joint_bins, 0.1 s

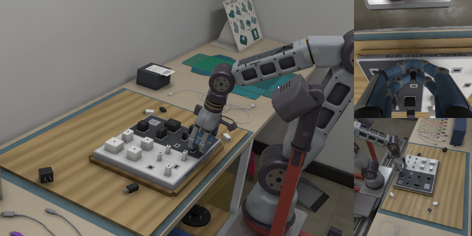R joints -16 -23 142 -4 52 -72, 571 57 73, 16 -1 -99, 0 100 -1, 0, tips 18 -8 143, 18 4 142, -18 13 145, -18 -13 145. Torso joints 243. Base. Camera 109 1214 789, 39 -81 -45, -87 -48 11

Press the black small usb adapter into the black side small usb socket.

127 128 129 128 127 129 6 127 123 130 128 134 130 128 134 130 128 122 130 128 128 128 128
